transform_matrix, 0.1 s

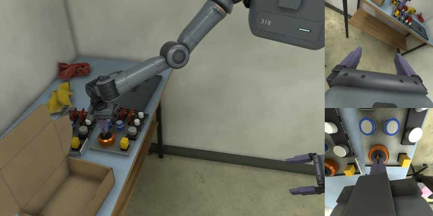R 541 -529 88, 0 0 -100, -57 82 0, 4. L 381 209 153, 29 -80 -52, -83 -48 29, 94. Base. Camera 1125 301 921, -61 -52 -60, -63 78 -4
right matrix: -0.825 -0.565 0.001 0.541 -0.565 0.825 0.000 -0.529 -0.001 0.000 -1.000 0.088; gripper: 0.004
left matrix: 0.482 -0.828 0.286 0.381 -0.348 -0.481 -0.805 0.209 0.804 0.288 -0.520 0.153; gripper: 0.094
base: 0.000 0.000 0.000

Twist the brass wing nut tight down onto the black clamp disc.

right matrix: -0.990 -0.138 0.001 0.541 -0.138 0.990 0.001 -0.531 -0.001 0.000 -1.000 0.088; gripper: 0.000
left matrix: 0.483 -0.828 0.286 0.380 -0.348 -0.481 -0.805 0.208 0.803 0.289 -0.521 0.153
